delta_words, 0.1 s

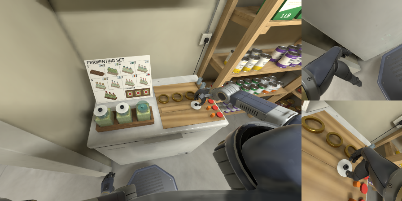R 321 567 439, 0 100 0, -15 0 99, 35, tips 15 22 124, 24 72 125, 6 72 125, -10 40 66, -21 39 60. L -265 961 1, 0 100 0, 24 0 -97, 96, tips 15 12 123, 21 -106 124, 4 -106 125, -13 -107 122, -28 -104 102. Base. Head -14 52. Camera 1482, 0 79 62, 100 0 0

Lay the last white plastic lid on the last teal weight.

R left 2 near 1 tipaway 0 close 1t500500500i500499500m500500500l501500499 L right 0 tipaway 0 B500500500 E500500
